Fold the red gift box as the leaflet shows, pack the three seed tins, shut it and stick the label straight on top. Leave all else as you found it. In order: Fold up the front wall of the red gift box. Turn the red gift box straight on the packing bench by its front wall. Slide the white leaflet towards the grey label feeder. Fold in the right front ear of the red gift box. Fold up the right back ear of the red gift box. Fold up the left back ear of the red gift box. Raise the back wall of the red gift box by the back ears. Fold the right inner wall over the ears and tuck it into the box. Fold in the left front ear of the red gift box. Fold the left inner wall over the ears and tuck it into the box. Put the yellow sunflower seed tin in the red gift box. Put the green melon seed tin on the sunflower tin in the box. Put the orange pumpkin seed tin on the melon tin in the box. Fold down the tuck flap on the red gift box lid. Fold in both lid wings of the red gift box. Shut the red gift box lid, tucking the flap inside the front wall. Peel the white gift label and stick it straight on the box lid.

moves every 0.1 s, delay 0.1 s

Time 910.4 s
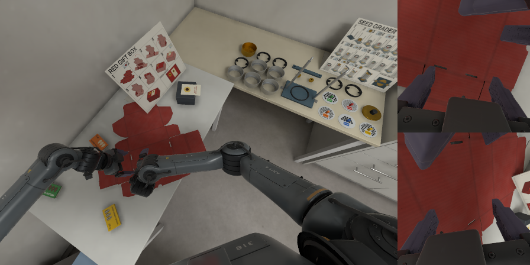C570 R441687283479579558472439574094e532628274 L417685277523597512545500411094e375599203

R501525500
R502515500500499501500 L501501500500500500483
R509507496500498501500 L506502503
R518503493500497500500 L511503505500500500467
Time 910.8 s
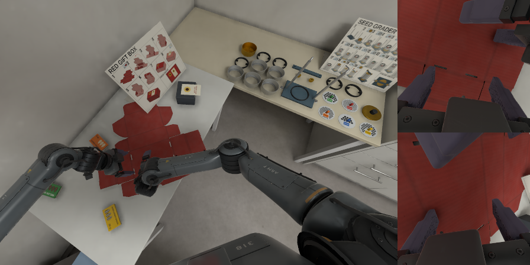C570 R441696283478579558473438574094e531626275 L417685277523597512545500411094e375599203

R525503491500496499500 L514504505
R526503491500496499500 L515504505500500500465
R524502491500496499500 L514504506
R523503491500496499500 L513503506500500500477
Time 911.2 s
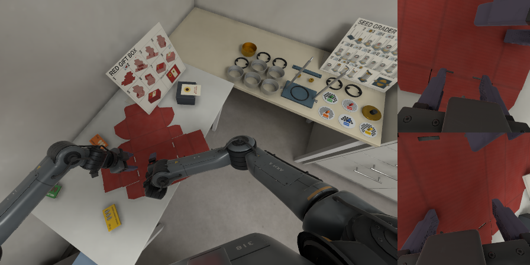C570 R450696279475579557469438572094e539627279 L422687280523597512546500411051e377602207

R524503491500496499500 L513503506
R524501491500496499496 L513503505
R523493488498497500500 L511503504
R521485484496497500482 L510503504
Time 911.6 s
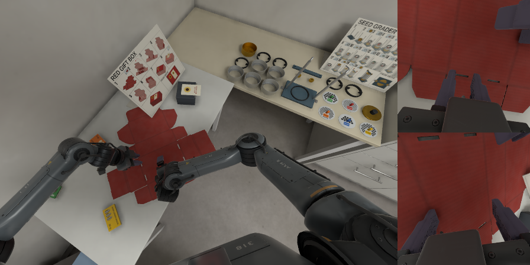C570 R459696276472579555465438571094e548629282 L428688282523597512546500411028e379604211

R526488481492497501500 L513505506
R533497480489496502469 L518506509
R539501480487496502500e541502503 L523507511
R539501479487495503480e542493507 L523507511
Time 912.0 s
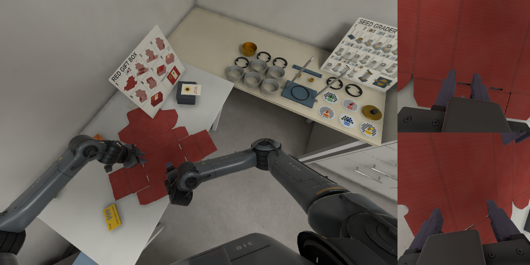C570 R469692269468583546463445575077e564634279 L432690285523597512546500411028e383607215

R536502478487495503500e544488510 L520507510
R534502479487496502500e541485509 L519506510
R522501487492497501500e525489506 L512504506
L504501502
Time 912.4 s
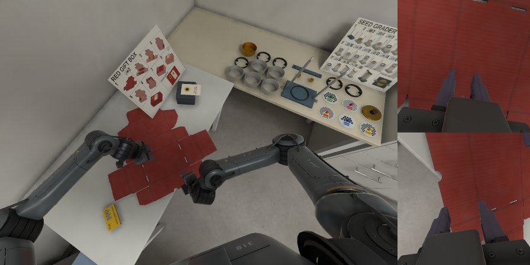C570 R487692259462589524459460582050e582630283 L443693290523597512546500411028e388610222

R498500499
hold
R500501500 L500501500
R499506498502500502500 L500505500
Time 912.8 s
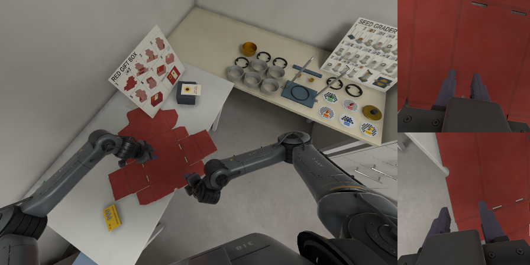C570 R489692258462590522458462582050e585629283 L444693290523597512546500411028e388611223

R498511497505500503500 L498510498
R498512498507500503500 L498513498
R498512499507500503500e481478522 L498513498
R498512500506500503500e474479520 L498512498
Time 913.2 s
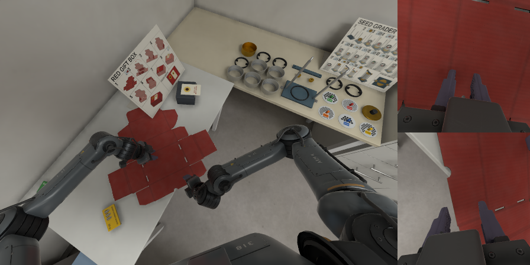C570 R488696256459587527459456580050e582624289 L443697290523597512546500411028e389612222

R500513501505500503500e469480518 L498511498
R500512501505500503500e469484513 L499510498
R500512501504500502500e472489507 L499509498
R499512501503500501500e477493503 L500509497
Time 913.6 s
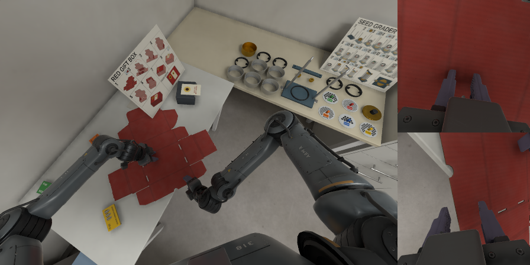C570 R488701257455582534461447576050e570616296 L443702289523597512545500411028e389614221

R498511503502500501500e484497501 L500508497
R496507508e496499500 L500507497
R494501514e509501500
R492484515498500499500 L500508497
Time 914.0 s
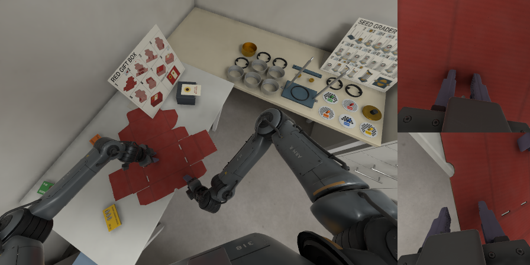C570 R487706259454581537462444574050e563614296 L443704289523597512546501411028e390615220

R491468515497500499500
R489459522
R484459533
R480470541e512510492
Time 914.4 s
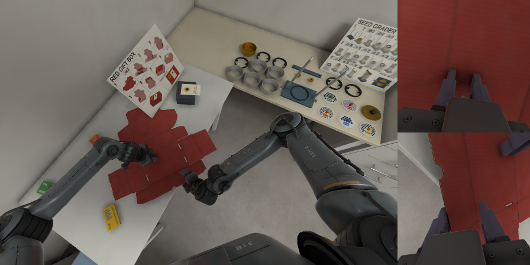C570 R483695265455583534460447575051e577617294 L442704289523597513546501411028e389614220

R479484545500501500500e496502499
R478499545499501499500
R480508540498500499500
R487509526
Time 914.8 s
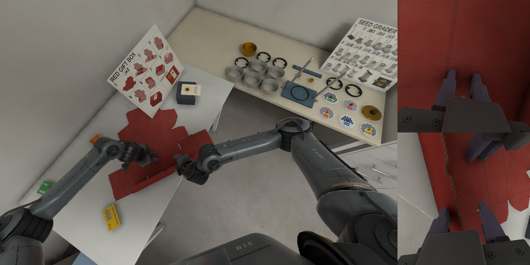C570 R475688282456583533460449576050e579620292 L443704289523597513546501411028e390615220

R494506513
R497505507
R497505507
R497506507
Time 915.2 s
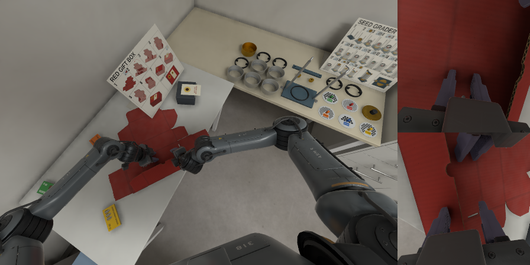C570 R471691289456584531460451577051e576619293 L443704289523597513546501411028e390614220

R497506507
R497507508
R497507508
R497508508
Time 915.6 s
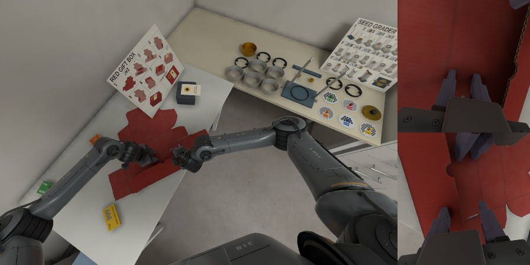C570 R471692290456585530459451577051e576620293 L443704289523597513546501411028e390614220

R497509508
R496509508
R496510508
R497510508
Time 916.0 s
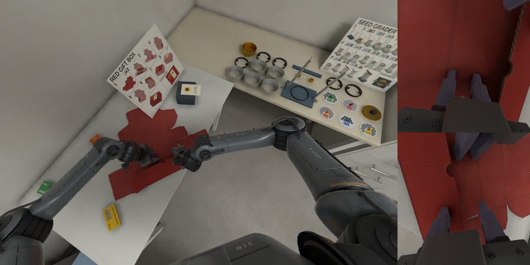C570 R470693290457585530459452578051e575620293 L442704289523597513546501411028e390614220

R497511508
R497511508
R497511508
R497510507
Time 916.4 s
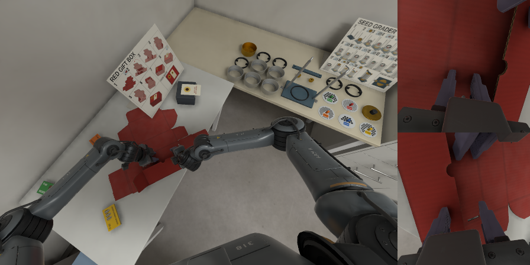C570 R470695291457585530459452578050e575620292 L443704289523597513546501411028e390614220

R497508507
R497508507
R498506505502501501500
R500499501497501499500
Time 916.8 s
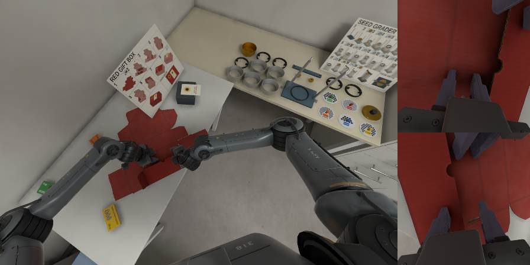C570 R470696291457585530459452578050e574620292 L442704289523597513546501411028e390614220

R502492495491500496495e493499501
R506489487489500495500
R509490481488500494488
R512496475487500494500
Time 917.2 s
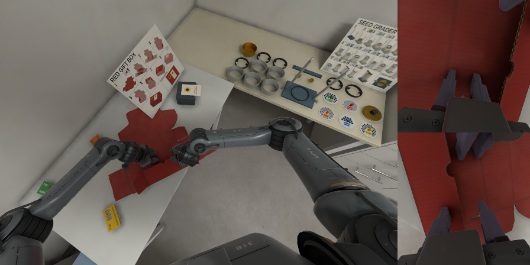C570 R471693289462590520457464583050e572620292 L443704289523597512546501411028e390615220

R513501473487500493484
R515509469487500493500
R516515468487500494500
R511512478492500496500
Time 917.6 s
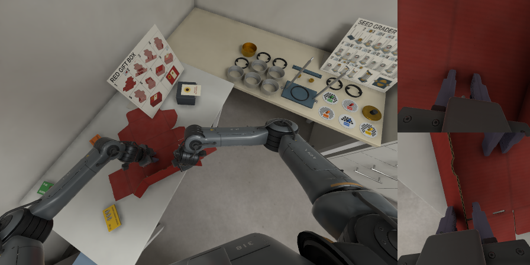C570 R476692280471595504455482587030e569622291 L443704289523597512546501411028e390615220

R504504492
hold
hold
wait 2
R501501499
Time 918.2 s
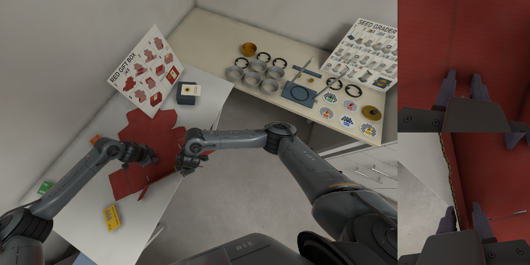C570 R480696273475597495455492589030e569623290 L443704289523597512546501411028e390615220

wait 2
R500507499496499498500 L500491501500498499500
R498512499493499497500 L499477506501495499500
R496510500495499498500 L498478516504490498500
R498505501 L497491519505485496500
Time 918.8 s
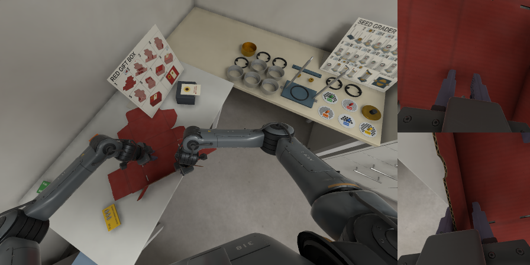C570 R479699273478597489453499588030e567624290 L442698291523596515551501414028e388613220

R501504500 L499499518505483495500
R501504499 L498499518506483496497e498502493
R500504500 L497498520506483496497
R499504501500500500497 L496498520506483496500
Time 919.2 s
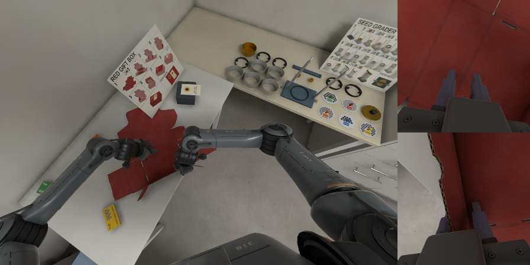C570 R479701273478597489453500588030e566624289 L441697298524593527569504427028e388614217

R500504500 L497499519507483496500
R501503500 L497499518507483496500
R500502500500500500483 L497498519506483495500
R500502500500500500473 L497498519506484495500
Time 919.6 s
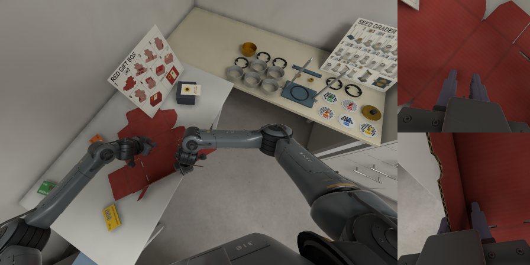C570 R479702273478597488453500588020e566625289 L439696308520588543587504451025e388617214

L496498519507483496500
R500501500 L495499518506483496500
L496499518506483496500
L496498519507483496497
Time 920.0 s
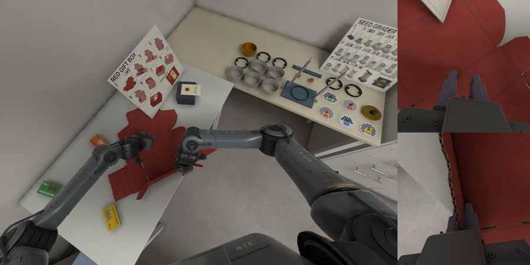C570 R479702273478597488453500588007e566625289 L437695316513582555597502475025e390620213

L496499518506483496497
L495498518506483496500e508508503
L495498518506483496500e508508504
L495498518506483496500e510509504
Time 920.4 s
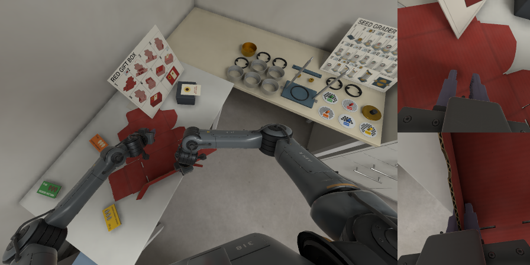C570 R479702273478597488453500588007e566625289 L435694324502576565600496501024e394624213

L496498518506483496500
L495498518507483496500
L495498517507483496500
L495498516506483496500
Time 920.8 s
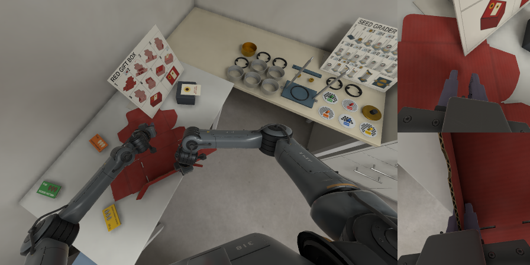C570 R479702273478597488453500588007e566625289 L433693332489570570596489526022e399628215

L495498517506483496500
L495498517506483497497
L495498517506483497500
L496498515506485496497
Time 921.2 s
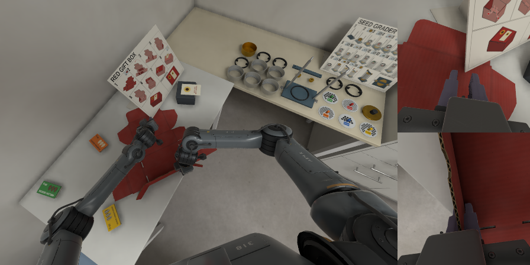C570 R479702273478597488453500588007e566625289 L431692338476566572587481546022e407632220

L497499509504491498500
hold
L499500500500499500500
hold
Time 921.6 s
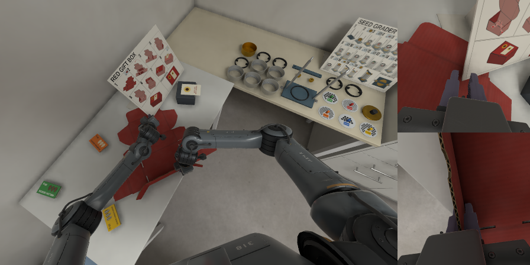C570 R479702273478597488453500588007e566625289 L429692343468562571579476557019e411633224

hold
hold
L499505508e503497508
L498510515
L498510517
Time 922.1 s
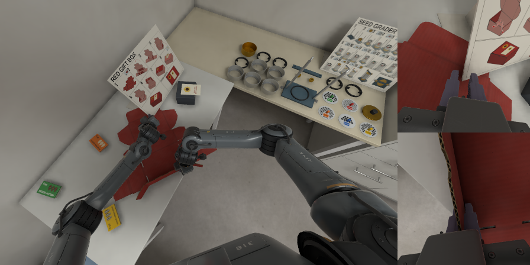C570 R479702273478597489453500588007e566625289 L429693344468563571578476557019e412633225

L497509513500501500500
R498501502 L495507511
R495501505 L494505510
R491501509 L492502512
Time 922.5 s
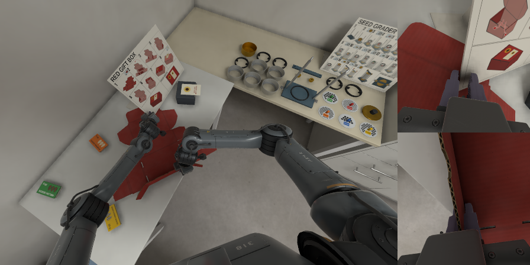C570 R479702273478597488453500588007e566625289 L428697350468562571579475557019e417632230

R489501512 L488501513
R488501512 L486500513
R488500512 L486500513
R489500511 L487500513
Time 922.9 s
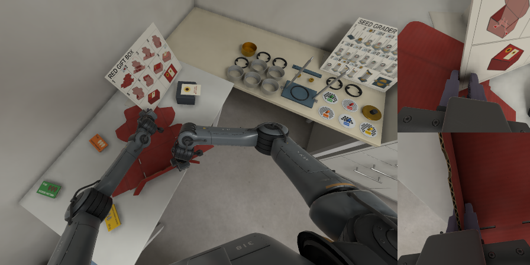C570 R474702278478597488453500588007e562623290 L423697355468562571579475556019e419631234

R489500511 L488501513
R490500509 L489501512
R493500507 L491501509
R496500504 L492501507
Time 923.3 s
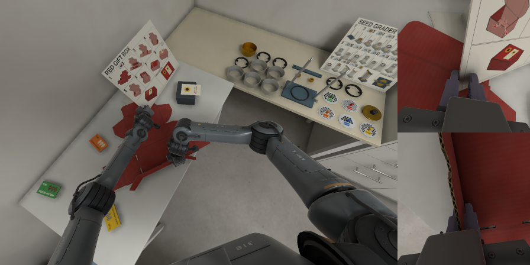C570 R469702283478597489453500588007e557622290 L419697361469562571579475556019e422629239

R498500501 L494502505
L496502504
hold
R502501496499500499500 L497503502
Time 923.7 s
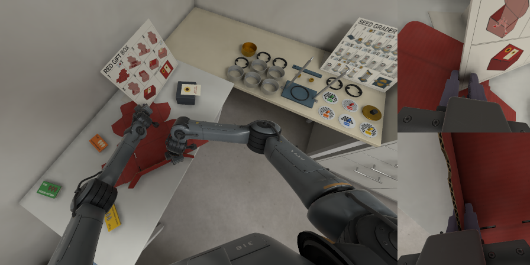C570 R467702285478597490453499588007e555621290 L417698363469562572579475556019e424627241

R503501495 L497503503
R503501495
L497503502
hold
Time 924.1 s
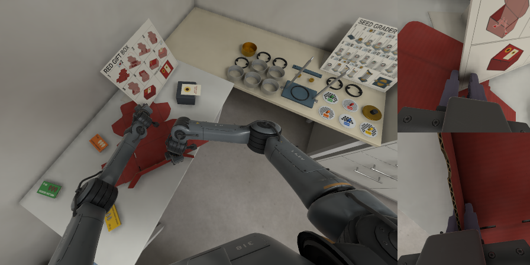C570 R467702285477597490454498589007e555621290 L417698363469562572579475556020e424627241

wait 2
R503501494
R504501494 L497504503
R504501493 L496504503
R505501492 L496504503
L496504504
R505502491 L495505504
